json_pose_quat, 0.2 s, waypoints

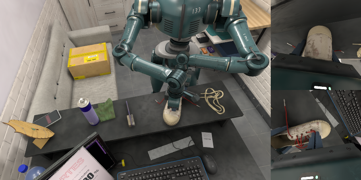R 506 4 78, 1 4 -100, 100 -10 0, 2. L 384 15 21, 43 -4 -90, 10 99 0, 67. Base. Camera 951 -30 785, -59 -19 -79, -20 98 -9
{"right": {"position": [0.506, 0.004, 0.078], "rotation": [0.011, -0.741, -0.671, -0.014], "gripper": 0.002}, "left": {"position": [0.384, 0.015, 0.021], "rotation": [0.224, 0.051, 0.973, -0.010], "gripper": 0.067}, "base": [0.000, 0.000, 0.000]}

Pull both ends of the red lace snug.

{"right": {"position": [0.512, 0.004, 0.079], "rotation": [0.011, -0.741, -0.671, -0.015], "gripper": 0.000}, "left": {"position": [0.384, 0.015, 0.019], "gripper": 0.057}}
